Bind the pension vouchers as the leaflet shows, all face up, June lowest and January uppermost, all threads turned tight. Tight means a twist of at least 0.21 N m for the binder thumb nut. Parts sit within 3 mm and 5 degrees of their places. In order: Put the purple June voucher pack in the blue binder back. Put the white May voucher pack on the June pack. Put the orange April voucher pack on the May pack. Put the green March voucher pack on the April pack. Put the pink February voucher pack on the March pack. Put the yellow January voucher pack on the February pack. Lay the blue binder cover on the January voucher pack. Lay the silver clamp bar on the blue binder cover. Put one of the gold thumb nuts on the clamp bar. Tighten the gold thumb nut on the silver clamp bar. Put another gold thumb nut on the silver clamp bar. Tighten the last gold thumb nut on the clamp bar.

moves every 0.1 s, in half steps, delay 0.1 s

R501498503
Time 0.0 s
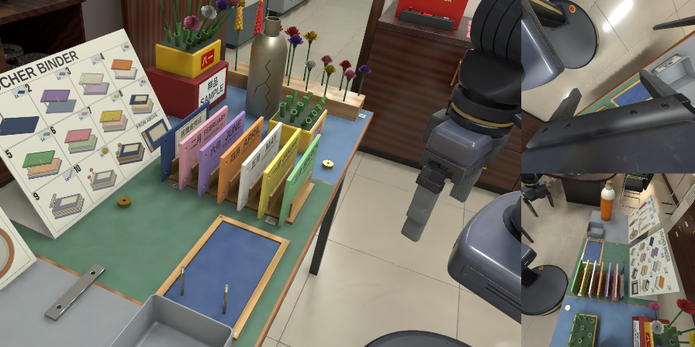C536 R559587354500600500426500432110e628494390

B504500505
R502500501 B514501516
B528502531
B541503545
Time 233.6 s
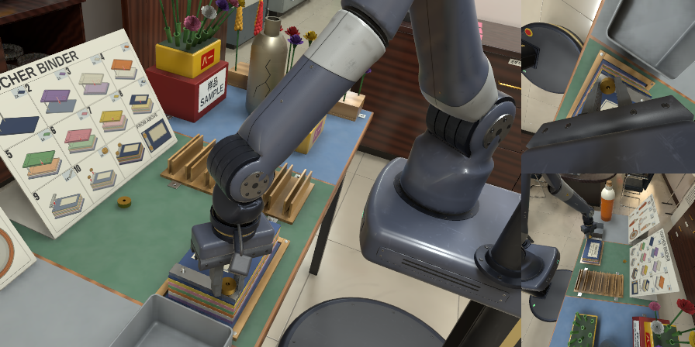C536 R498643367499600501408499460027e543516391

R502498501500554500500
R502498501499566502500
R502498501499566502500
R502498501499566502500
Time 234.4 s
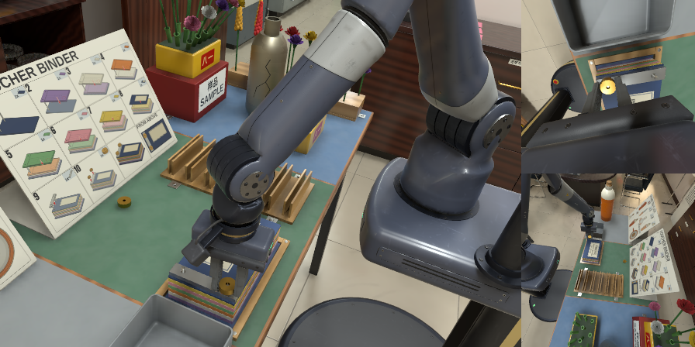C536 R498643367499600500405499532027e543516391

R501498503500502500511
hold
hold
hold
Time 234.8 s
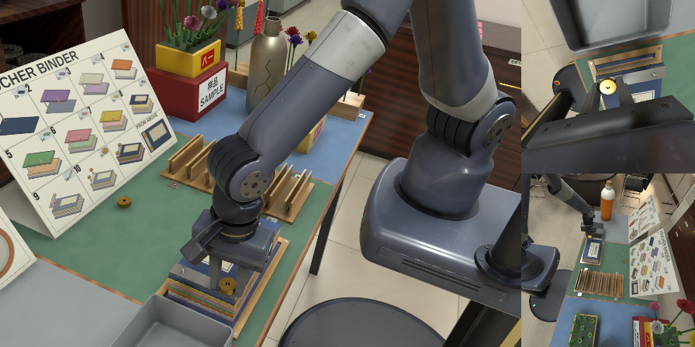C536 R498643367499600500406499533038e543516391

R500496500
R500478500
R499460504500496500500
R481462527503484499500
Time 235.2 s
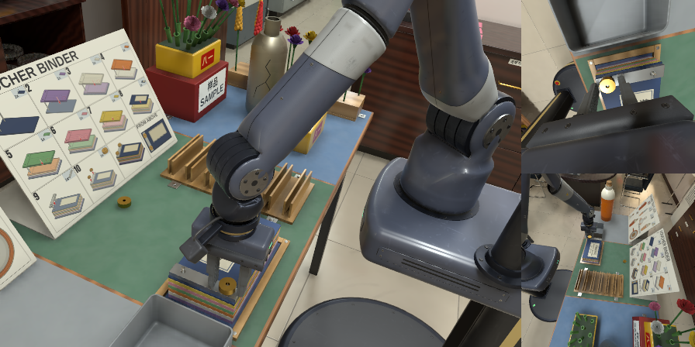C536 R498640367499600500406499533038e546514393

R459476553503468497500
R443494572504456495500
R432504583504448495504
R429508586502446494500
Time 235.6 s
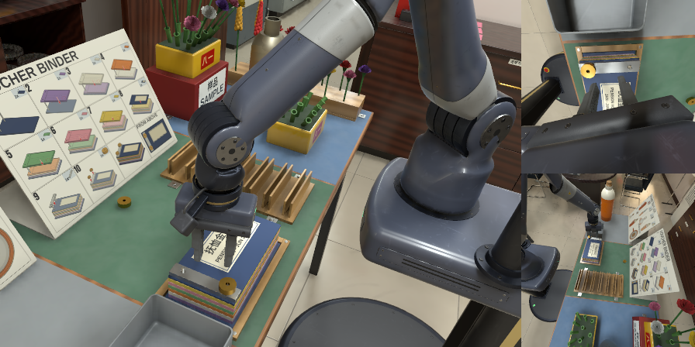C536 R488636379501600503400501507038e540516400

R428508588498444495505
R428508588495444496500
R428508588495444496503
R431508586494444498500
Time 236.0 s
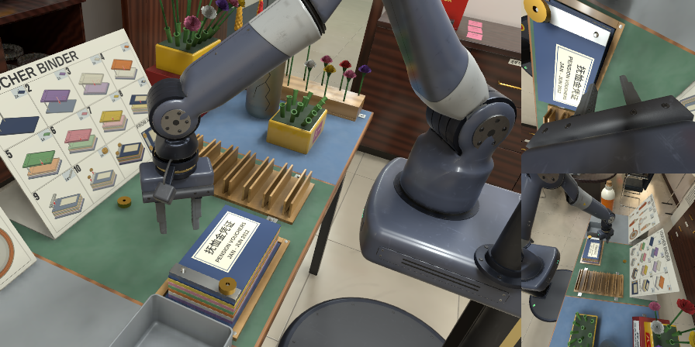C536 R471638399504600502407505465047e530523410

R433508585494444500500
R434506583496442500500
R437506582497444503503
R442504576496448505500
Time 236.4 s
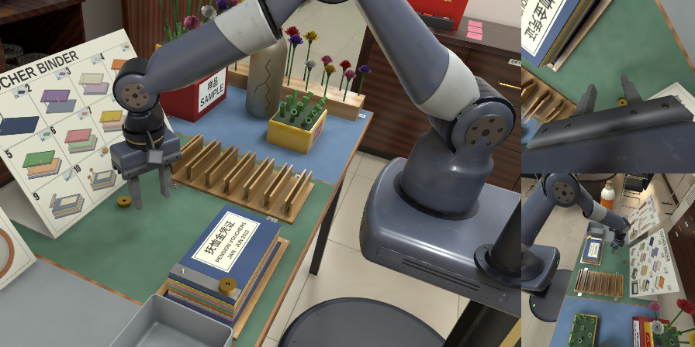C536 R456640418505600500430504428050e522533420

R449504568498454506500
R463510550500464506500
R475516535501476507500
R486512518500488504500
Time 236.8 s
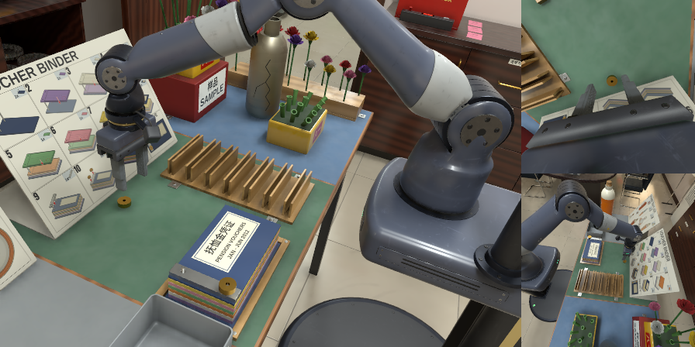C536 R446643431501600500456500410050e517540426

hold
hold
hold
hold
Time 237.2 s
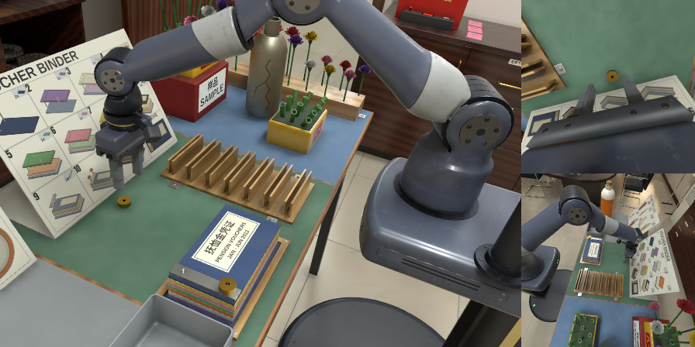C536 R445644432500600500459500409050e517540427

R498514499500500500495
R494530500500500500491
R489540500
R489542500
R494538500
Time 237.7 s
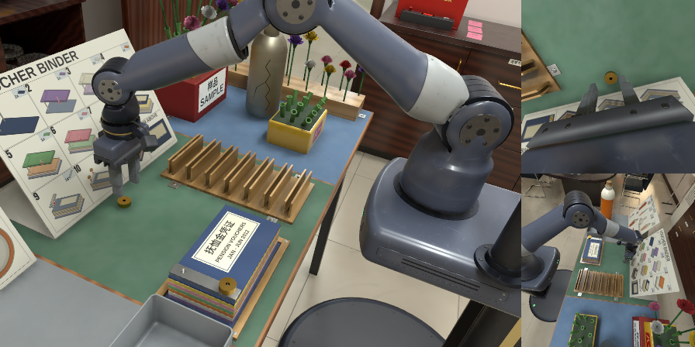C536 R442651432500600500459500409041e514548427

R499532502
R502526501
R502520501
R502508501
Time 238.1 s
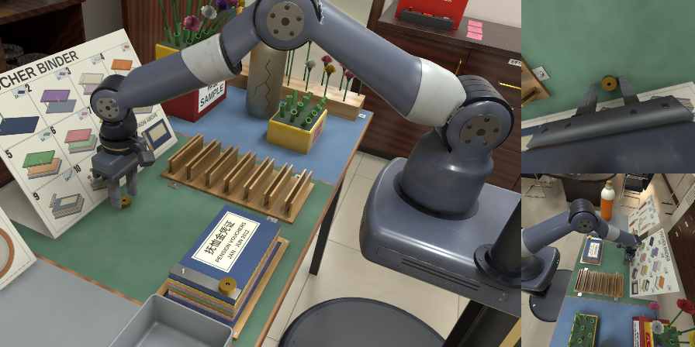C536 R442658432500600500459500409041e512552427

hold
hold
R502498501500500500460
hold
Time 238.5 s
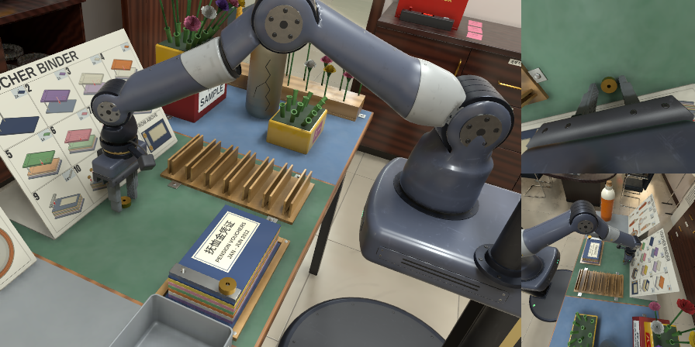C536 R442659432500600500459500409038e512552427

hold
hold
hold
hold
R506486496
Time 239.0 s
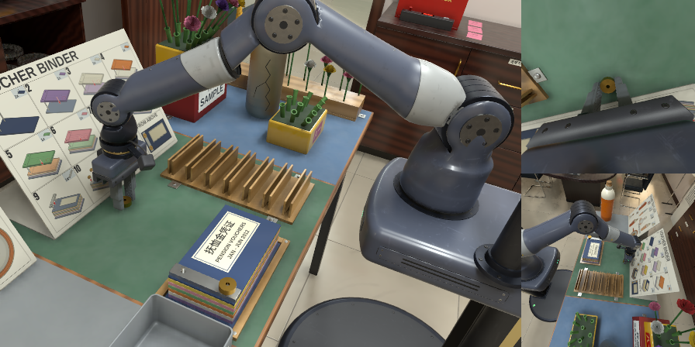C536 R442659432500600500459500409027e512552427

R514464486501500498500
R529452464500500494500
R551454437500500489500
R568460415502500490500
